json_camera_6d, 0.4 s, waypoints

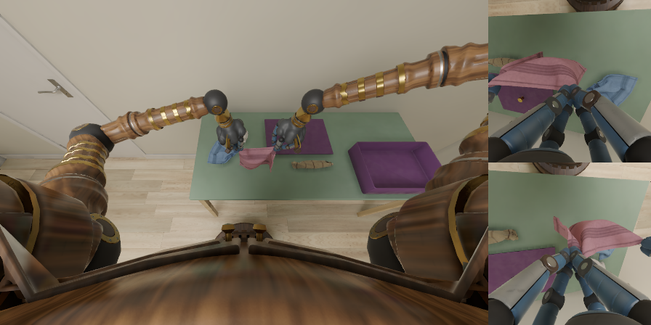R 164 -77 792, -25 45 85, -69 -70 17, 3, tips 0 -7 182, 10 0 184, 0 16 183, -7 4 182. L -24 -77 793, 26 45 85, -68 71 -17, 0, tips 0 10 183, 8 0 183, -3 -6 182, -12 4 181. Base. Head 0 62. Camera 1786, 0 -46 -89
{"right": {"position": [0.164, -0.077, 0.792], "rotation": [-0.675, 0.550, -0.492, -0.693, -0.702, 0.165], "gripper": 0.003, "thumb": [0.000, -0.007, 0.182], "index": [0.010, 0.000, 0.184], "middle": [0.000, 0.016, 0.183], "ring": [-0.007, 0.004, 0.182]}, "left": {"position": [-0.024, -0.077, 0.793], "rotation": [0.686, 0.538, -0.490, -0.680, 0.713, -0.170], "gripper": 0.000, "thumb": [0.000, 0.010, 0.183], "index": [0.008, 0.000, 0.183], "middle": [-0.003, -0.006, 0.182], "ring": [-0.012, 0.004, 0.181]}, "base": [0.000, 0.000, 0.000], "head": [0.000, 1.083]}

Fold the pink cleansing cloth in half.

{"right": {"position": [0.164, -0.077, 0.793], "rotation": [-0.667, 0.522, -0.532, -0.672, -0.729, 0.127], "gripper": 0.000, "thumb": [0.000, 0.020, 0.165], "index": [-0.031, 0.000, 0.157], "middle": [0.000, -0.024, 0.156], "ring": [0.032, 0.000, 0.156]}, "left": {"position": [-0.024, -0.079, 0.789], "rotation": [0.683, 0.531, -0.502, -0.677, 0.718, -0.160], "gripper": 0.000, "thumb": [0.000, -0.019, 0.165], "index": [-0.031, 0.000, 0.158], "middle": [0.000, 0.032, 0.157], "ring": [0.023, 0.000, 0.157]}, "base": [0.000, 0.000, 0.000], "head": [0.002, 1.083]}
